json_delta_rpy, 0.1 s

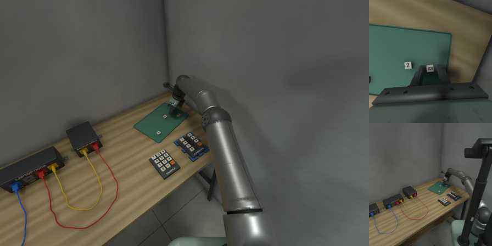R 783 229 23, 14 31 -94, 91 -41 0, 34. Base. Head 0 45. Camera 14 150 683, 71 0 -71, 1 -100 0

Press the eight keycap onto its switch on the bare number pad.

{"arm": {"grip": 0.00}}
